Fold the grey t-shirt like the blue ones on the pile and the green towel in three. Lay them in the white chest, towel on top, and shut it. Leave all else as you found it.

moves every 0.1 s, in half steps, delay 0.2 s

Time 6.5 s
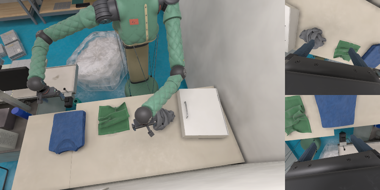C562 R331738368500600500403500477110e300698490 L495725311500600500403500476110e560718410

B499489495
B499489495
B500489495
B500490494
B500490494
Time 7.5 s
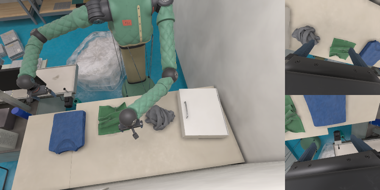C562 R314738372500600500402500480110e287698495 L475725309500600500402500480110e544718405

B500492496
B500493497
L503496503 B500494497
B499495498
B499495498
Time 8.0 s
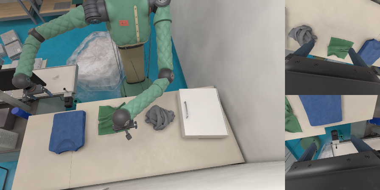C562 R307738374500600500402500482110e282698497 L467725308500600500402500482110e538718403

B500496498
B500497498
hold
hold
hold
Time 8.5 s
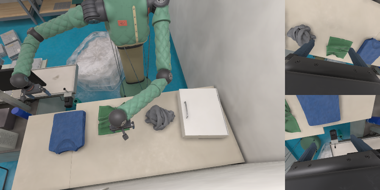C562 R303738375500600500401500483110e280698499 L463725308500600500402500482110e534718402

hold
B500499500
hold
B500498499
B500498499
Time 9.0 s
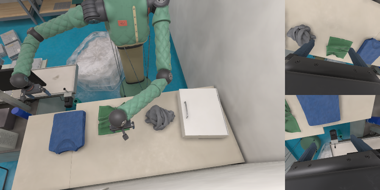C562 R304737375500600500402500483110e279698499 L463725308500600500402500482110e534718402

B500497499
B500497498
B500497498
B500497499
B500496499
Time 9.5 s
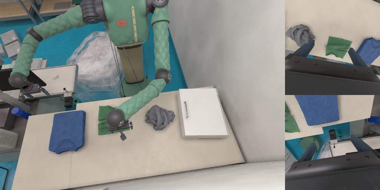C562 R301738375500600500401500483110e278698500 L460725307500600500401500483110e532718402

B500496498
B500496498
B500496498
B500495497
B500495497
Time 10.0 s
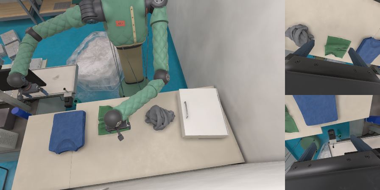C562 R298738376500600500401500484110e276698500 L457725307500600500401500484110e529718401

B500495498
B499495498
B499495497
B500495497
B500495498
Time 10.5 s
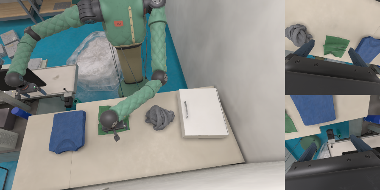C562 R294738377500600500401500485110e273698502 L452725307500600500401500485110e525718400

B500495498
B500494497
B500494497
B500495498
B500495497
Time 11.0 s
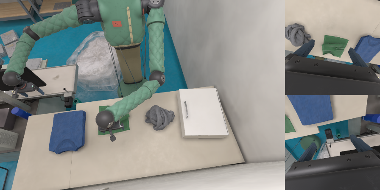C562 R290738379500600500401500486110e270698503 L447725306500600500401500486110e521718399

B500495497
B500495498
B499495498
B499495497
B500496498
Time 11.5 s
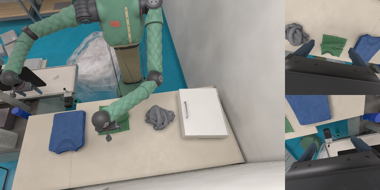C562 R285738380500600500401500487110e267698505 L442725306500600500401500486110e517718398

B500496498
B500496498
B500496498
B500496498
B500497499
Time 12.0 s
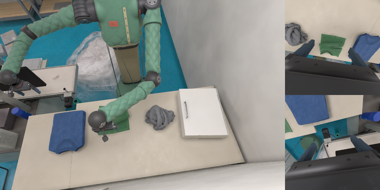C562 R282738381500600500401500488110e264698506 L438725306500600500401500487110e513718397

B500497499
B500497499
B500498499
B500498499
hold
